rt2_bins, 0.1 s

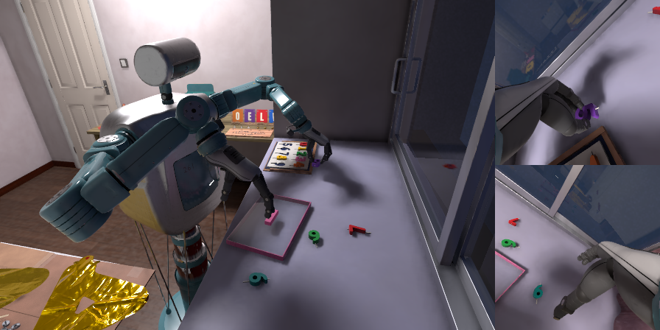R 471 -227 246, 0 0 -100, 100 0 0, 96, tips 15 -12 123, 21 106 124, 4 106 125. L 436 376 65, 0 0 -100, -96 -29 0, 23, tips 15 -25 124, 21 -61 125, 4 -66 125. Base. Camera 774 -679 622, -48 75 -46, 86 51 -7

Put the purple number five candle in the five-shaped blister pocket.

0 128 128 128 128 128 128 0 128 128 128 128 128 128 128 128 128 121 134 128 128 128 143 234 128 128 128 128 128 128 128 128 128 128 128 128
